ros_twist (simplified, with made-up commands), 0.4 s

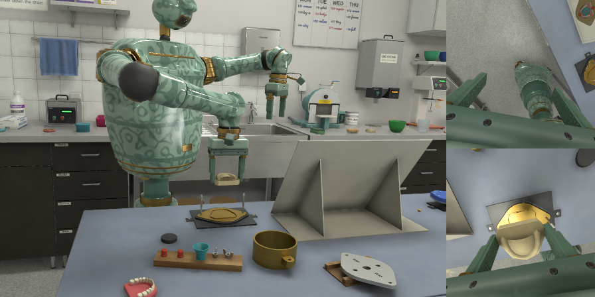R 400 -144 139, 0 0 -100, -71 -71 0, 75. L 384 240 296, 0 0 -100, 0 -100 0, 110. Base. Camera 910 -1040 443, -50 84 -20, 86 51 4

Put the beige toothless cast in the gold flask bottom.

right_twist: {linear: {x: -0.006, y: -0.004, z: -0.129}, angular: {x: 0.00, y: 0.00, z: 0.00}}
right_gripper: {position: 0.067}
left_twist: {linear: {x: 0.000, y: 0.000, z: 0.000}, angular: {x: 0.00, y: 0.00, z: 0.00}}
left_gripper: {position: 0.110}
cmd_vel: {linear: {x: 0.000, y: 0.000}, angular: {z: 0.000}}
